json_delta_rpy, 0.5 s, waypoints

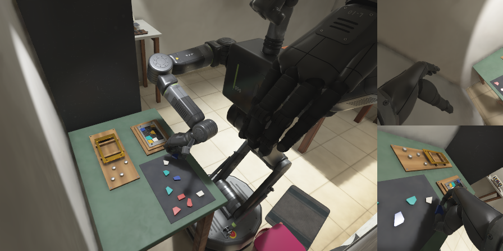R 366 -28 30, 1 -3 -100, 49 -87 3, 14, tips 17 26 107, 18 67 109, 7 44 65, -9 41 59, -21 40 53. L 456 401 577, 0 0 -100, -100 0 0, 96, tips 15 12 123, 21 -106 124, 4 -106 125, -13 -107 122, -28 -104 102. Base. Camera 689 528 756, -43 -63 -65, -85 52 6

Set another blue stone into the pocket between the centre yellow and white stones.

{"right": {"position": {"x": 18.8, "y": -122.5, "z": 11.2}, "rotation": {"roll": 0.0, "pitch": 0.1, "yaw": -11.3}, "grip": 0.00, "thumb": {"thumb_x": 0.7, "thumb_y": 3.7, "thumb_z": -1.0}, "index": {"index_x": 0.7, "index_y": -4.7, "index_z": -1.8}, "middle": {"middle_x": 0.0, "middle_y": 1.0, "middle_z": -0.6}, "ring": {"ring_x": -1.0, "ring_y": 0.8, "ring_z": -0.8}, "little": {"little_x": 0.1, "little_y": 0.4, "little_z": -0.4}}, "left": {"position": {"x": 0.2, "y": -1.3, "z": 0.2}}, "base": {"forward": -0.1, "left": -0.2, "turn_left": 0.0}}
